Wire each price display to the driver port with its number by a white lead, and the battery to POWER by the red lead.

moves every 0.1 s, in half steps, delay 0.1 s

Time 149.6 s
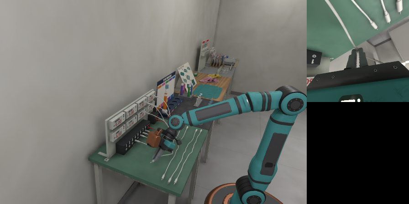C523 R504676471451582471550500414009

R454482565503548499500
R454484565502548501500
R454486565501548503500
R455488563499548506500
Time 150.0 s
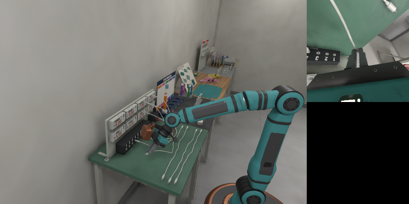C523 R496673482446583487524500403009

R454496560498548508500
R455504554499548511500
R457514546502546514500
R458526538504546515500
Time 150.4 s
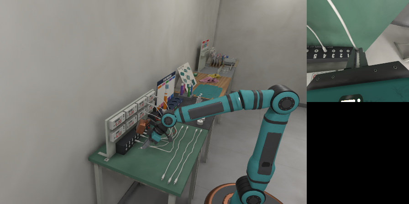C523 R488673492441581502495499400009

R459534532505542518500
R460538525505538518500
R462538520505534518500
R463540518506530516500
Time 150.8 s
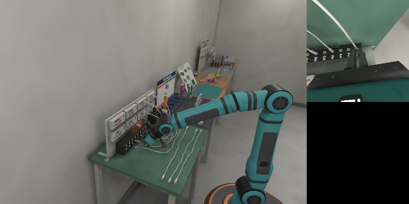C523 R480679498436574520471500404009

R464540516505524513500
R467536518504516511500
R474528514501510507500
R482518509
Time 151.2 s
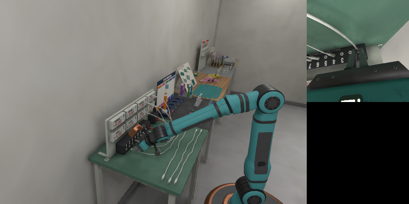C523 R474686501434569530459500409009

hold
hold
hold
R498498504500502500500
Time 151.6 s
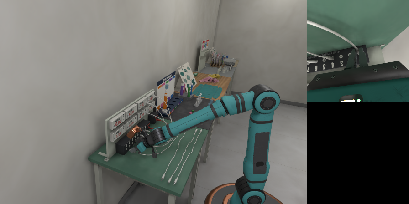C523 R472688502434568531457500410009

R493498506501504498500
R490498507
R490498507
R489496506
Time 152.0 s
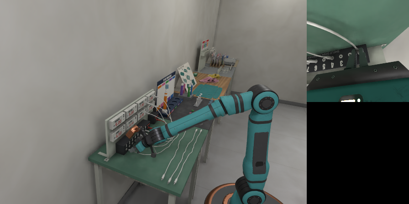C523 R471688503435569533456500410009

R485496508
R480496510
R474498514
R472498513
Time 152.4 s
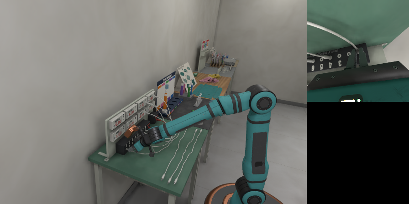C523 R468688504435569532456501410009

R474498514
R479496512
R480496510
R490496507
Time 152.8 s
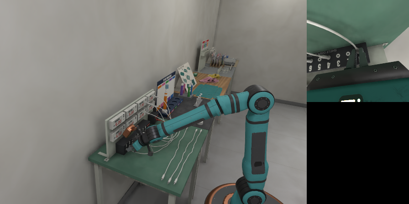C523 R467688504436570532456501410009

R499496502
R502496501
R502496501
hold
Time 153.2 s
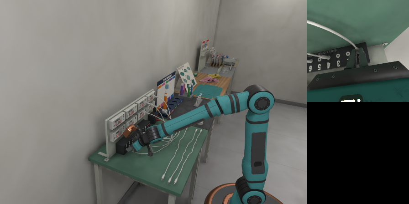C523 R467688505435569532456501410009

hold
R501496503501500503515
hold
hold
